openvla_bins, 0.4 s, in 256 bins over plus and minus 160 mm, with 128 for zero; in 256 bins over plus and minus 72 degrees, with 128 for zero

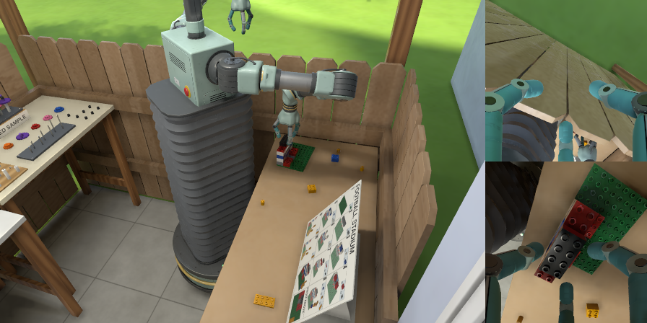R 200 -109 1510, 1 75 66, 90 28 -33, 57, tips 0 -37 147, 31 18 147, -32 19 146. L -5 -645 1621, 4 77 64, 74 -45 49, 60, tips 0 38 146, 33 -19 147, -33 -19 147. Base. Camera 1014, -5 -77 -64

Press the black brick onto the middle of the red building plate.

128 125 126 125 130 126 103 128 128 128 128 128 128 128 128 128 128 128 128 128 128 128 107 128 128 128 128 128 128 128 128 128 128 128 128
